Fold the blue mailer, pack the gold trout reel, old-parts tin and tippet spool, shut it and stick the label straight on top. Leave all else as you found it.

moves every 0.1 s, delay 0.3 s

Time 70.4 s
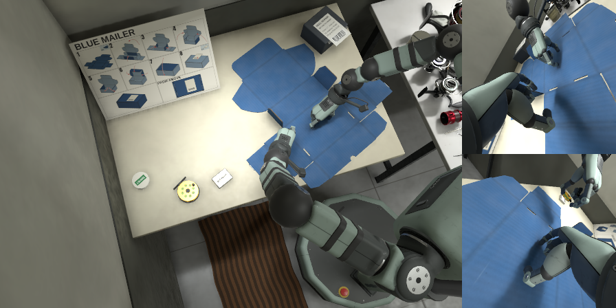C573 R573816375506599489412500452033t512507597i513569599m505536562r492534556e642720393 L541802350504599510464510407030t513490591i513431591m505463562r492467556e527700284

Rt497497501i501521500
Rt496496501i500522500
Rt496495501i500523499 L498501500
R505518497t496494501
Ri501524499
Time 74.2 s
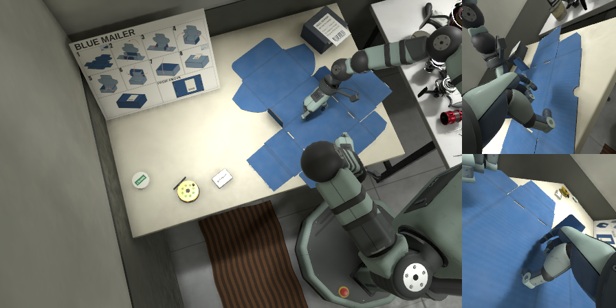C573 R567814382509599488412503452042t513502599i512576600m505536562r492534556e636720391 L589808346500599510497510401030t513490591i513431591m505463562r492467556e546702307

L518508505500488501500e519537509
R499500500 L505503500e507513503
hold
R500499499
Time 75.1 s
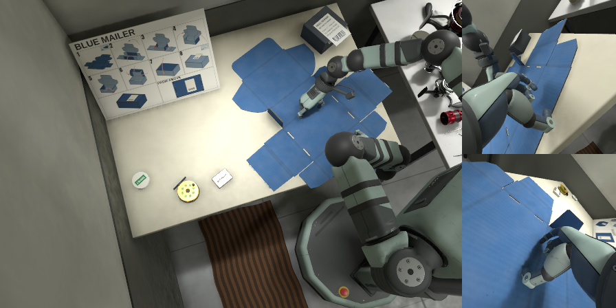C573 R564815385509599488412503452042t513502599i512576600m505536562r492534556e634722389 L603814350497599510523510403030t513490591i513431591m505463562r492467556e565723320

hold
hold
R500501498
R499507498
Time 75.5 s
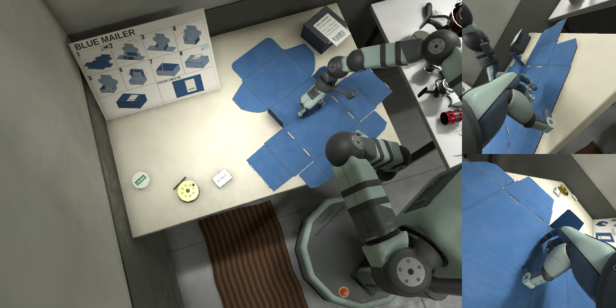C573 R565815385509599488412502452042t513502599i512576600m505536562r492534556e634722389 L603814350497599510523510403030t513490591i513431591m505463562r492467556e565723320

R499514497501500500500
R502518496i500502500
R505520495i500504500
R506521493i500505501
R508520492t500502501
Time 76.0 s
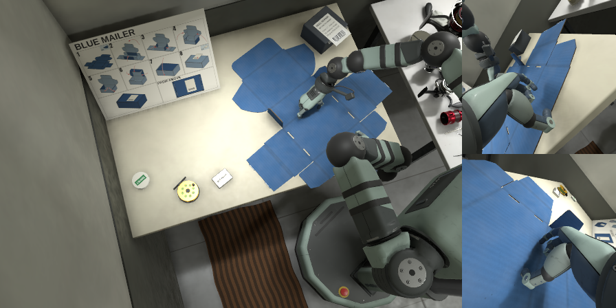C573 R564816384507599489412501452041t513501598i513573599m505536562r492534556e633724389 L604814349497599510523510403030t513490591i513431591m505463562r492467556e565723320

R509520490i500506502
R510520490
R509520490t502503501i501507502
Ri502507503
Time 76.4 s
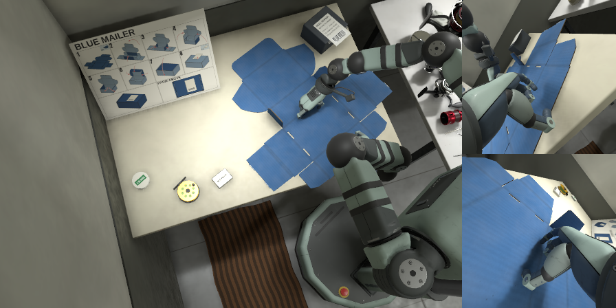C573 R564816384507599490412502453041t511501598i512574598m505536562r492534556e633723389 L604814349497599510523510403030t513490591i513431591m505463562r492467556e564723320

R508520491
Rt505503502i503507503
hold
Rt506502502 L503499502501499499500e501505499
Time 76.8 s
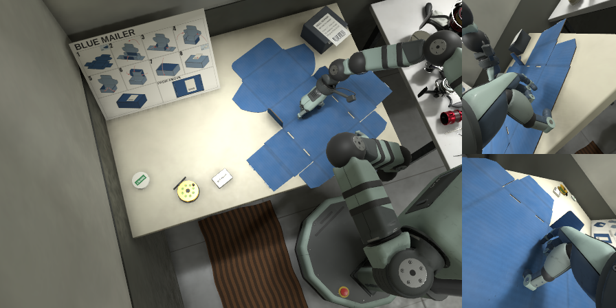C573 R564816384506599490412501453041t510502598i511575598m505536562r492534556e634723390 L604814349497599510523510403030t513490591i513431591m505463562r492467556e564723320

Ri503508503 L507499505501498499500e503509501
Rt507503501i504508502 L505499504e503506501
R508520490t507503501i504509502
Rt507503501i504509501
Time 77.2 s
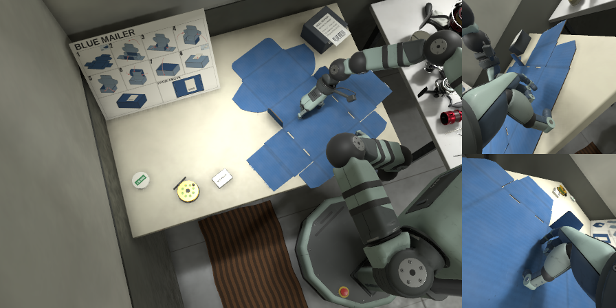C573 R564816384506599490412500453041t510502598i512575599m505536562r492534556e634723390 L605814350498599510524511404030t513490591i513431591m505463562r492467556e564724320

Rt508502501i504509501
hold
Ri503509501
Rt509502501
Rt509501501 L498499500
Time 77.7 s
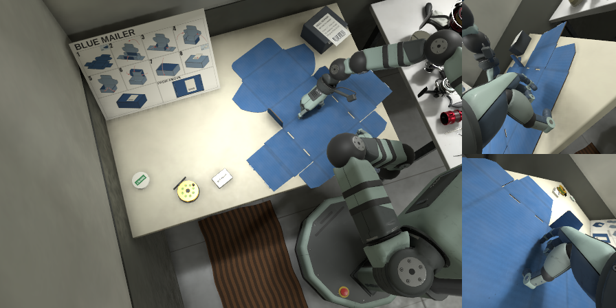C573 R564816384506599490412501453041t511503598i513576599m505536562r492534556e635723390 L606814351498599510525511404030t513490591i513431591m505463562r492467556e565725320

hold
Rt510501501
L499500499
Rt510501500
L499503499
Rt510500500 L499509499
R507520490499499496500i502509501 L499513499
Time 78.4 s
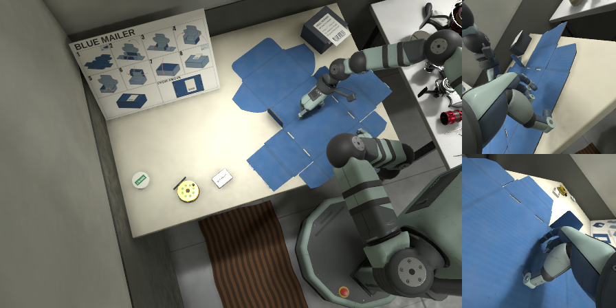C573 R564816384506599490412501453041t511503599i513576599m505536562r492534556e634723390 L606813351498599510525511404030t513490591i513431591m505463562r492467556e565725320

Rt506499500 L499514499
Rt505499500 L499511500
Rt503498501 L499506500
Rt502498501
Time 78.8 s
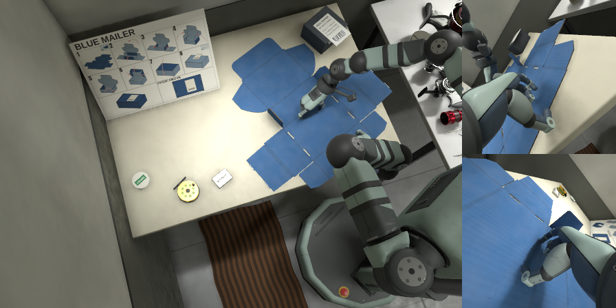C573 R564816384506599490412500453040t515504598i513576599m505536562r492534556e635723390 L606817351498599510525511404030t513490591i513431591m505463562r492467556e565727320

Rt501498501 L498503500
Rt501498501i503509501 L497502500t501502500
Rt500498501 L498501499t501502501
Rt499498501
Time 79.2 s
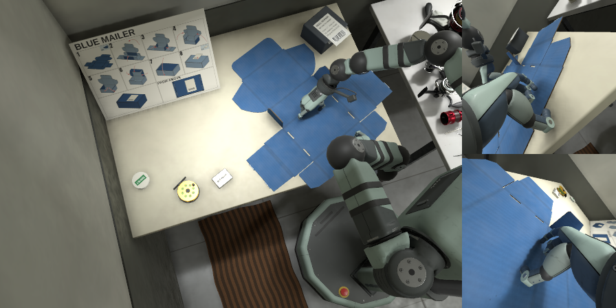C573 R565816384505599490412500453040t516503598i512576599m505536562r492534556e634723390 L606819351498599510525510404029t512489590i513431591m505463562r492467556e566728320

Rt498497501i503508501
Lt500502500
Rt497497500
hold
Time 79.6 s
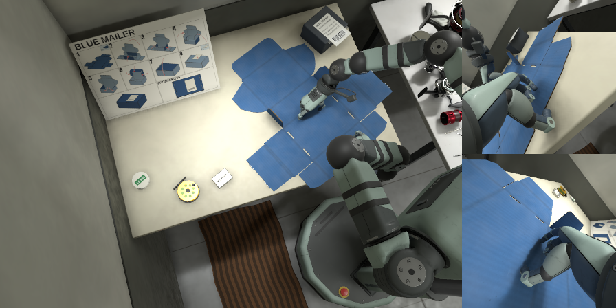C573 R565816383506599490412500453041t516503598i512577599m505536562r492534556e634723390 L606818351498599510525511404030t513490591i513431591m505463562r492467556e566728320

Rt496498501 L497502501t499502500
Rt496498501 L495502504e494502497
L492502507e489503496
Rt496498501i503506502 L491502508e489503495
L492502506e493502496
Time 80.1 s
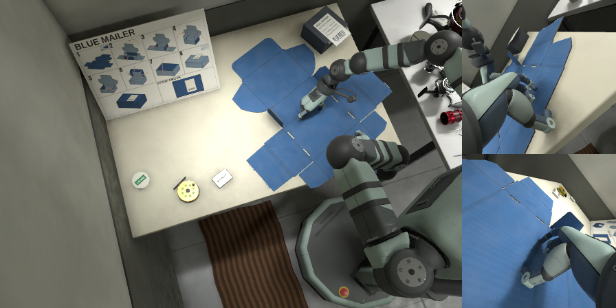C573 R565816383505599489412500453042t514503598i512577599m505536562r492534556e635723390 L605818352498599510525511404031t513491591i513431591m505463562r492467556e565728320

R507520494t496499501i504506502 L494502504e497501498
Lt498497499e498501499
hold
Ri504504501 Lt498496499
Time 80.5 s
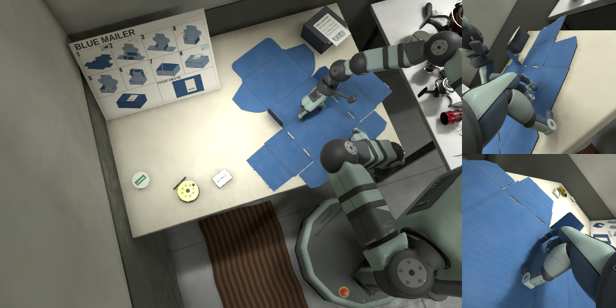C573 R565816383505599490412500453042t513502598i512578599m505536562r492534556e634723390 L604818353498599510525510404034t514494591i513431591m505463562r492467556e561728318

L494503505t497495499
L491503508t497495499e494502497
Ri504502502 L490501509t497494499e489504496
L489499510e491503495
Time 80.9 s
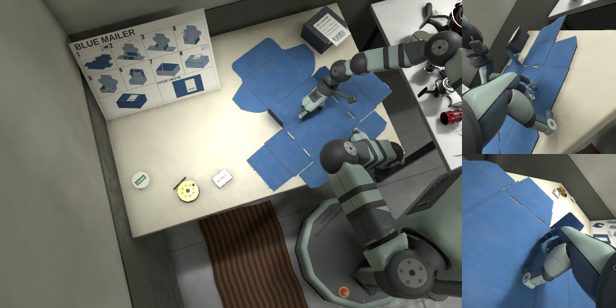C573 R565816383506599490412500453042t512503598i513579599m505536562r492534556e635723390 L604818353498600510525510404033t514493591i513431591m505463562r492467556e561728318

Ri503500502 L490496509t495492498e493499497
R507521495t500498501 L490491508t492491497e493494498
Rt501498501i503499502 L490487508
Rt502498501i503498501 L489484509t490490495
